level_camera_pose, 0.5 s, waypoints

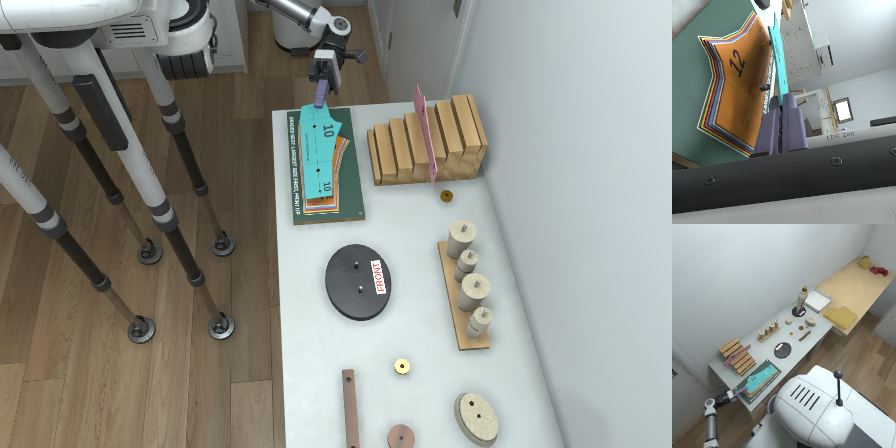R -33 931 903, -19 14 -97, -17 -98 -11, 1. Base. Camera 1010, 1 85 52, 100 -1 0
R492733476481514403483402489001 B500500500

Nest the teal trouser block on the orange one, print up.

R492735476481514403483402489000 B501500500
